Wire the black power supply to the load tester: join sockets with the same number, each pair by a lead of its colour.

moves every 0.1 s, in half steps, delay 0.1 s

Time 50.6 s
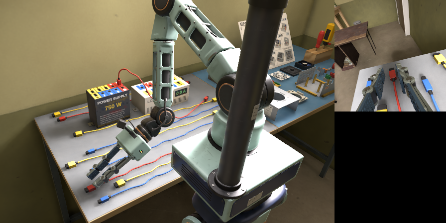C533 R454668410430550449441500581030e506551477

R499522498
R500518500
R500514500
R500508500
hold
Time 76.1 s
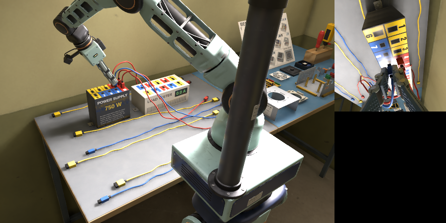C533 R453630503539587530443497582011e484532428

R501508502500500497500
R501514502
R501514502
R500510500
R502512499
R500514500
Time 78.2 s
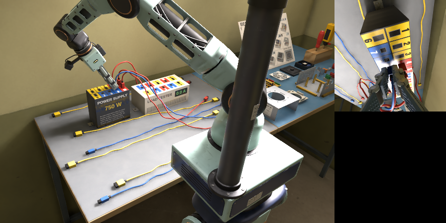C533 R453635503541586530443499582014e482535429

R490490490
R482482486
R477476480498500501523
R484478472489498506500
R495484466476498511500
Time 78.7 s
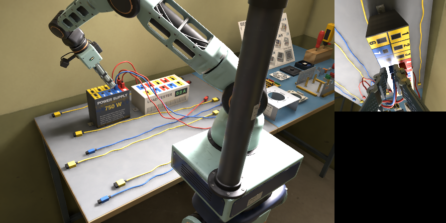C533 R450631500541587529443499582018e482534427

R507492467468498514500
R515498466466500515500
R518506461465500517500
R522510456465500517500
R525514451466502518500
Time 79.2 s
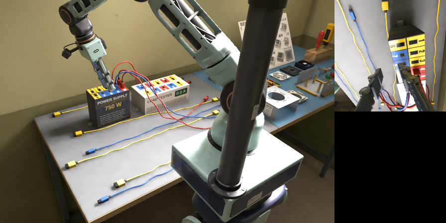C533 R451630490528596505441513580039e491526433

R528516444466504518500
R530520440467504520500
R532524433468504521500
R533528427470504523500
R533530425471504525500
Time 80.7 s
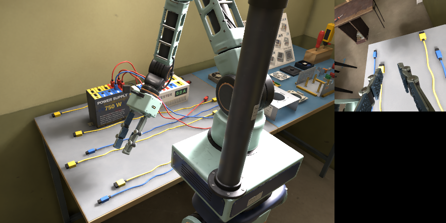C533 R473656429455568442430514570039e523525467

R508538444490498533500e516598594
R507540450492498529500e512604582
R505538466496498521500e503586558
R503530480e500556533
R501516492e496524511
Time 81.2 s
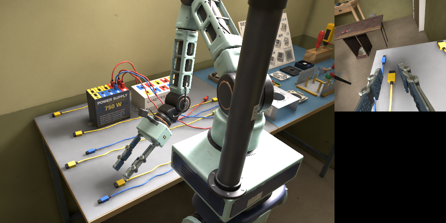C533 R475666416440550437428500569039e526548485

R500506497e498506501
hold
R500500500500500500500
hold
R498502501500500500496
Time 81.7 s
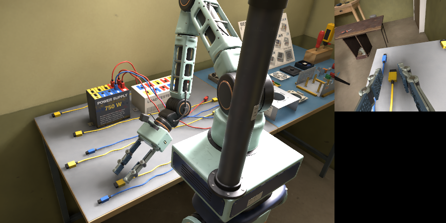C533 R475667415440550437427500569039e526549486

R497510500
R499518498
R499524498
R500524500
R500520500
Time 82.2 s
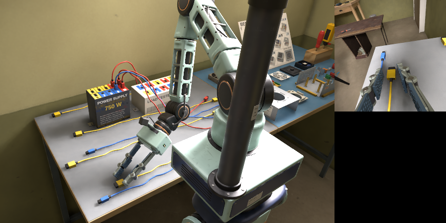C533 R474671415440550437427500569035e525553487

R500514500
hold
hold
R500506500502500499490
R500506500502500499490
R500506500502500499490
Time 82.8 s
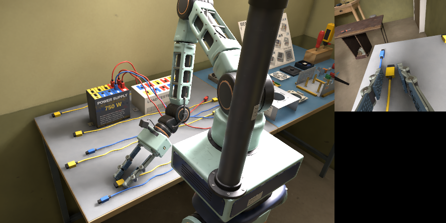C533 R474673415440549437427500569035e525556488

R498506501502500499468
hold
hold
hold
hold
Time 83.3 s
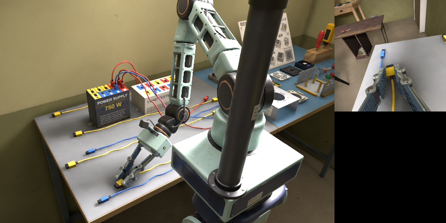C533 R474673415440549437427500569020e525556488

hold
hold
R501486512
R502462523503500498500
R503440538505500494500
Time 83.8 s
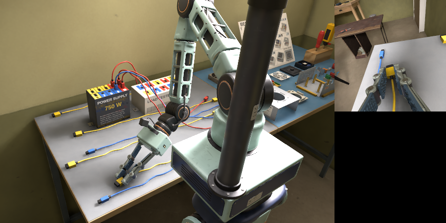C533 R474669418441551437427500569020e526550486

R501434552510500490500
R496436558515502484500
R493442558520504477500
R489448558522504473500
R487450560524504472500
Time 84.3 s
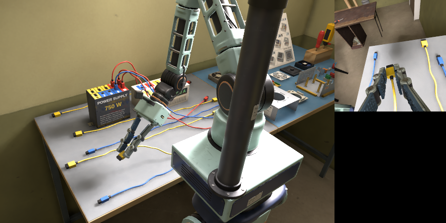C533 R474653433450569448429502571020e527519461

R483452563522504473500
R481454567522504473500
R477456570523504475500
R473458571525504474500
R470460573524504472500
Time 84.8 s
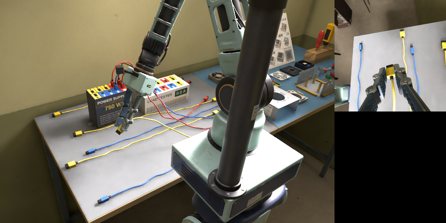C533 R469640451469589467432504573020e526506439

R467464575524506472500
R465468577525506474500
R464472575523504475500
R463476573523504475500
R461480575525504474500
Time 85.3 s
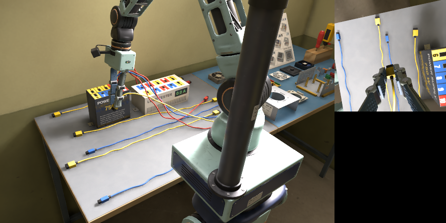C533 R461632470490598485436505576020e519507433

R460482570525504474500
R461486567525504474500
R461492565525504474500
R463496561525504474500
R465500557524504472500
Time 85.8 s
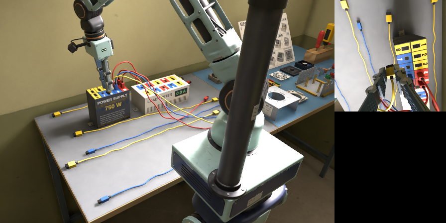C533 R450628488515599507440503580020e501517433

R467504553525504474500
R470510550523502475500
R477512545520502477500
R487516535515502484500
R497516525511500492500
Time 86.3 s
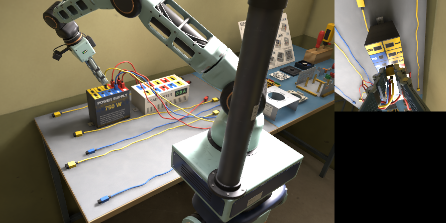C533 R443629502539589525443501582020e483536434

R500510513505500496500
hold
hold
hold
hold
hold
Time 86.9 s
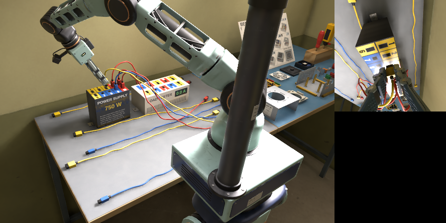C533 R443631505541587528443500582020e480541435

R500506500502500499500
R500512500
R500514500
R501510502
R501512502
R500514500
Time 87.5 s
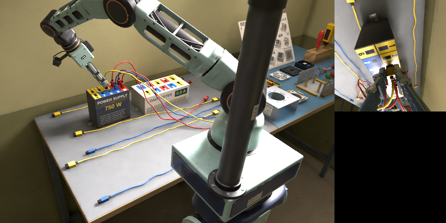C533 R443633505542586529443500582020e479543435

R500518500
R500524500498500501500
R500530500497500502500
R500534500
R500534500
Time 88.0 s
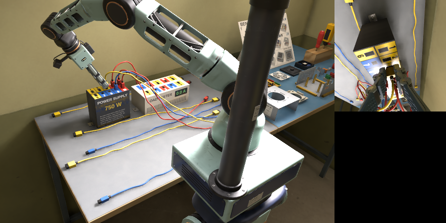C533 R443635505542586529443499582020e478544435

hold
R500514500
R500502500498500501500
R500498500
R500496500
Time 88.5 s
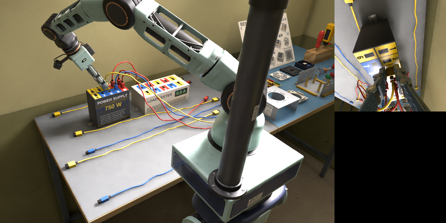C533 R443636505542586529443500582020e478544435

hold
hold
R500498500502500499510
R499500498502500499507
R494496495
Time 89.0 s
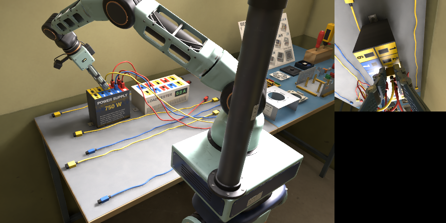C533 R443636505542586529443500582022e478543435

R488490491
R482482486
R478476481498500501500
R485472474492500509500
R496474465484500519500
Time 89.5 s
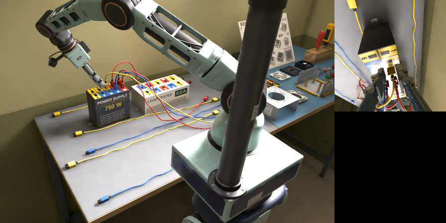C533 R439632502541586529443500582027e478544434

R509480466481500527500
R516488465479500528500
R519496463479500528500
R521500459479500528500
R523504458479500528500
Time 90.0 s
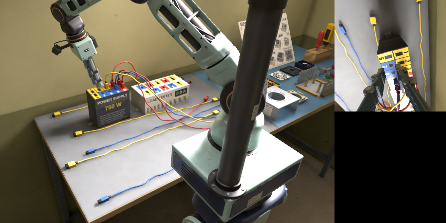C533 R441628492520597514443500582027e491526433

R522508456477502530500
R521512454477502530500
R521516454479500528500
R518520454479500528500
R515526454479500528500
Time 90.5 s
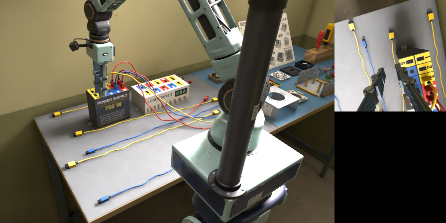C533 R447632479489599493443500582027e511512436

R512530456479500528500
R509532456479500528500
R506536458477500530500
R504540459477500530500
R501544462479500528500
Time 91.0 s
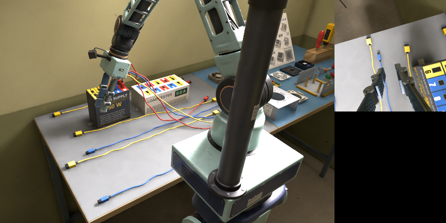C533 R449639467465591476444500583027e519512444

R497544462480500530500
R493546465479500531500
R491548469477500530500
R489550473477500530500
R488550477480500530500
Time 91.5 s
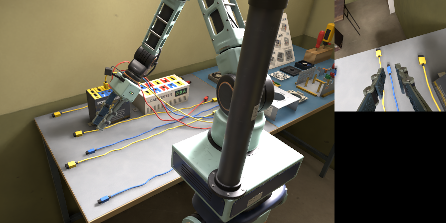C533 R448653457441569459444501583027e527529473

R487550480483500528500
R487550482485500524500
R489544486489500516500
R495534494
R498518497
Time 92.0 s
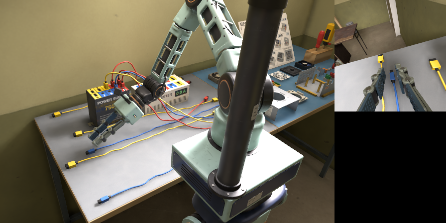C533 R445665452429550451444500583027e531550488

hold
hold
hold
R499510498500500500495
R498520497500498500500
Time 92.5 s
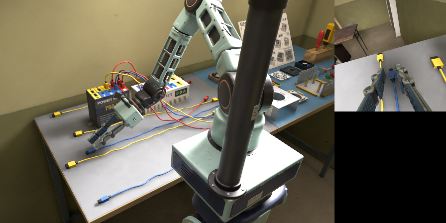C533 R444668452428550451444500583025e531553489

R499526498
R500524500
R502518499
R500514500
R500508500
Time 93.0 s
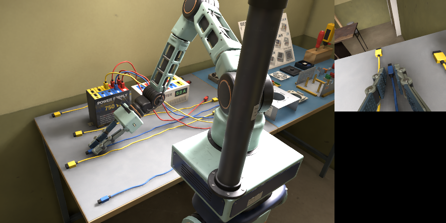C533 R444673451429550451443500582022e530558491

hold
R498506501502500499490
R498506501502500499490
R498506501502500499490
R498506504502502499483
hold
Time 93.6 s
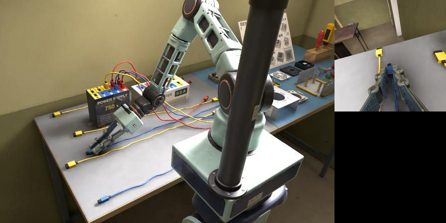C533 R444673451429550450443500582012e530559491

hold
hold
hold
hold
hold
R504484509505500494500
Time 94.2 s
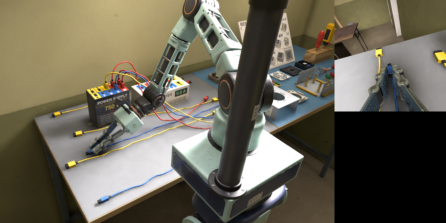C533 R444673451429550450443500582011e530559491

R514462515511500484500
R520446517516500478500
R526444521518500474500
R528446527518498471500
R529446531520498470500
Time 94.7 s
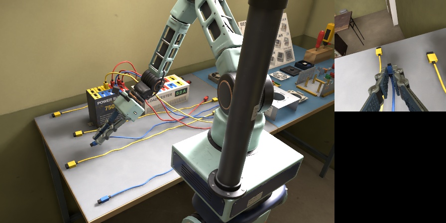C533 R449663455437564457443500583011e528538480

R527446532521500472500
R525446536521500472500
R522446539520500470500
R519448541521500469500
R514450542521500469500
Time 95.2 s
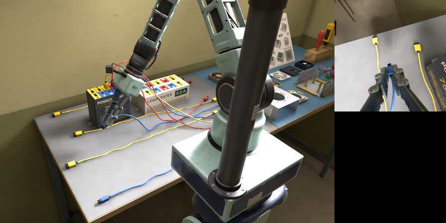C533 R456649464457586471443500582011e522515453

R510452543520500470500
R507456545521500469500
R501460544521498469500
R494464545523498470500
R491468544523500470500
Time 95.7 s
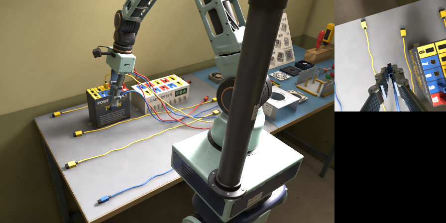C533 R458636476483598489443500582011e516509436

R487472542521500469500
R483478540520500470500
R476482538521500472500
R475486536523500470500
R474492532523500470500
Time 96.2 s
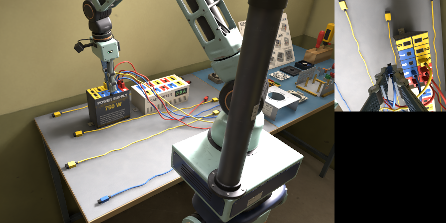C533 R455628487511599507443500582011e503515431

R473498531521500472500
R473504531521500472500
R476508528521500474500
R484514525514500482500
R494518519508498491500
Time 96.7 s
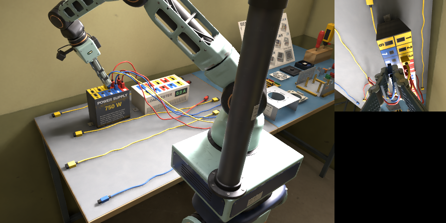C533 R448628496537589526443500582011e486530429

R501512512
hold
hold
hold
R500508500499502498500
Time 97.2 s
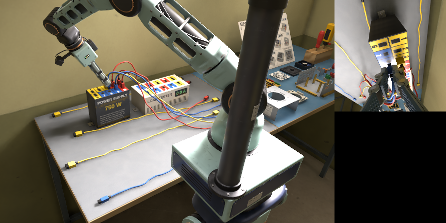C533 R447630498540587529443499582011e483534429

R503516500
R501516502
R500510500
R500510500
R500514500
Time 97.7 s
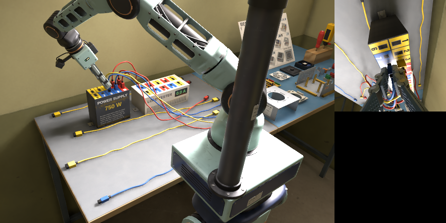C533 R447633499541587529443500582011e481536430

R502518499
R502524499498500501500
R502528499
R502530499
R502528499497500502500
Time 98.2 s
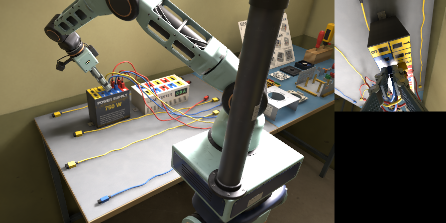C533 R447635499541586529443499582011e481537430

R502526499
R502516499496500501500
R500504500497500500500
R502500499499500498500
R502498499
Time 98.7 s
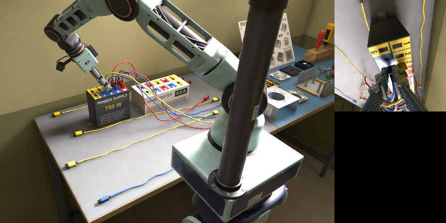C533 R447635499541586529443499582011e481537429

hold
hold
R502500499499500498510
R502500496499500498505
R497496492
R488488491
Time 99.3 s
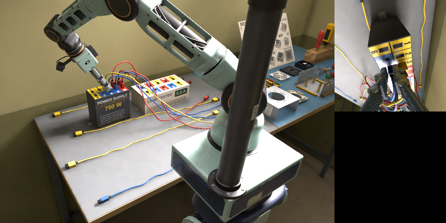C533 R447635498542586529443500582017e481537429

R479480486
R477474482498502501529
R480472477492506509500
R488470474483510518500
R496474475480512523500
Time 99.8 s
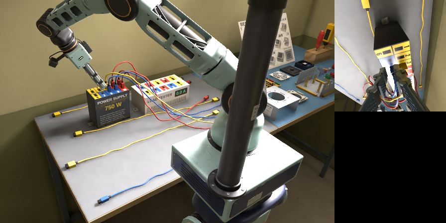C533 R442629493538589524446501584028e483534430

R502480476477514525500
R502484476477516525500
R503486475479518526500
R504490472479518526500
R505490471481520527500
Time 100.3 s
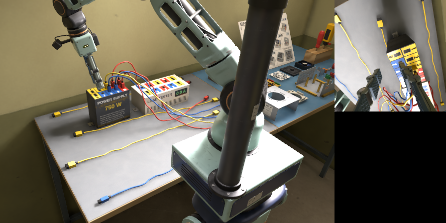C533 R442624486518598501457506590045e495523434

R504494472483520528500
R504496472486520528500
R501500472487520530500
R502504473490520530500
R502506476493520530500
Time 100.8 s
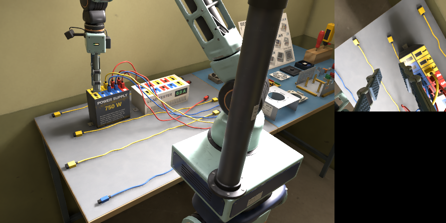C533 R443623479489599488473509596045e509513434

R499508476494518532500
R499512478497518532500
R498516481497518532500
R497518482498516534500
R496520485500516533500
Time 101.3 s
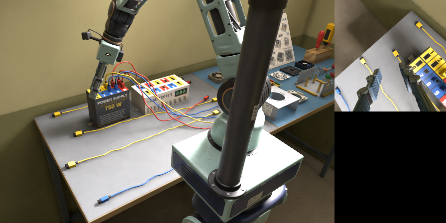C533 R443627472458590489487506599045e521507434

R496522488500514530500
R494520489502512529500e530504540
R496520491501510527500e525508546
R496520491502510526500
R491522492502510526500
